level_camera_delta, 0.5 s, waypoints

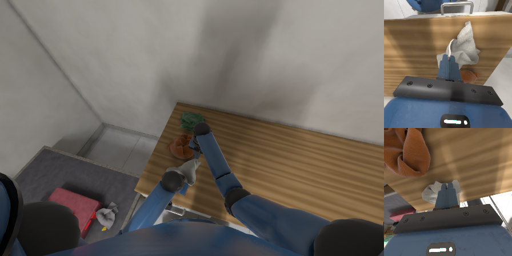R 31 796 378, -6 99 -9, 90 1 -43, 3. L -57 796 209, 8 98 17, -88 -1 48, 4. Base. Head 3 54. Camera 1757, 0 81 58, 100 0 0

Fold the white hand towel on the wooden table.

R571443500513534498499 L528442517507518498498 B500500500 E500500
